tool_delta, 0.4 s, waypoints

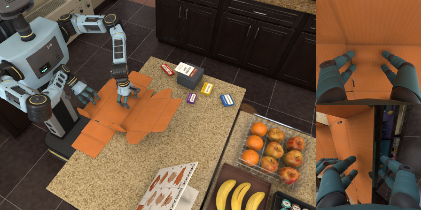R -369 1015 788, 62 71 -32, -63 70 33, 52, tips 19 -35 131, 19 34 131, -19 34 131, -19 -35 131. L -169 994 776, 8 100 -4, -46 0 -89, 60, tips 19 39 131, 19 -38 131, -19 -38 131, -19 40 131. Base. Camera 1883, -1 80 60, 100 1 0

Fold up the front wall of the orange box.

R517444493464500500501i500500500m500500500r500500500 L499498507500501500501t500500500i500500500m500485500r500501500 B500500500
